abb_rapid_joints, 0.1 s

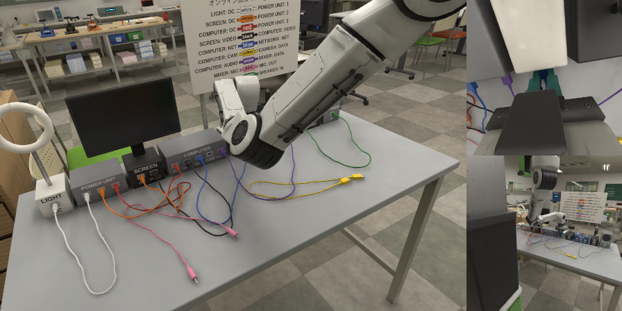R joints -56 39 76 86 -33 -84 -19, 837 29 848, 21 0 -98, -1 -100 0, 16. Torso joints 552. Base. Camera 38 461 1371, 76 -37 -53, -48 -88 -7
MoveAbsJ [-56.3,38.7,75.5,85.8,-33.3,-84.3,-19.2], vmax, fine, tool0;
g_MoveTo 15.9;
Set_torso [552.0];
Set_base [0.0,0.0,0.0];

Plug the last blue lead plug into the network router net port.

MoveAbsJ [-56.7,38.4,75.8,86.2,-32.9,-84.0,-19.3], vmax, fine, tool0;
g_MoveTo 27.9;
Set_base [-0.1,0.0,0.0];
